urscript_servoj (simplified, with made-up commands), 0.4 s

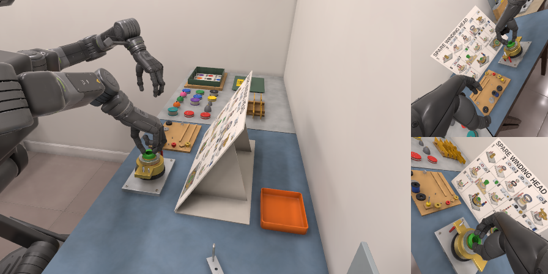R joints 125 26 -110 116 70 -64 83, 477 -19 97, 0 0 -100, 97 25 0, 15, tips 15 31 124, 24 62 125, 6 62 125, -10 40 66, -21 39 60. L joints 92 76 -60 121 94 -75 11, 434 274 162, 0 0 -100, -81 58 0, 61, tips 15 -9 124, 24 -85 126, 6 -85 125, -10 -40 66, -21 -40 59. Torso joints 194. Base. Camera 619 -703 533, 2 87 -50, 100 -1 3
right: servoj([2.1733, 0.4531, -1.9152, 2.0316, 1.2139, -1.1200, 1.4566])
right: rq_move(214)
right: set_thumb([0.015, 0.031, 0.124])
right: set_index([0.024, 0.062, 0.125])
right: set_middle([0.006, 0.062, 0.125])
right: set_ring([-0.010, 0.040, 0.066])
right: set_little([-0.021, 0.039, 0.060])
left: servoj([1.6047, 1.3234, -1.0437, 2.1110, 1.6434, -1.3062, 0.1898])
left: rq_move(93)
left: set_thumb([0.015, -0.009, 0.124])
left: set_index([0.024, -0.085, 0.126])
left: set_middle([0.006, -0.085, 0.125])
left: set_ring([-0.010, -0.040, 0.066])
left: set_little([-0.021, -0.040, 0.059])
set_torso([0.194])
set_base([0.000, 0.000, 0.0000])

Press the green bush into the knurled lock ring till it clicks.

right: servoj([2.1503, 0.4478, -1.9266, 2.0311, 1.1852, -1.1143, 1.4705])
right: rq_move(215)
right: set_thumb([0.015, 0.032, 0.124])
right: set_middle([0.006, 0.061, 0.125])
right: set_ring([-0.010, 0.040, 0.067])
left: servoj([1.6042, 1.3217, -1.0442, 2.1071, 1.6436, -1.3064, 0.1874])
left: set_little([-0.022, -0.040, 0.059])
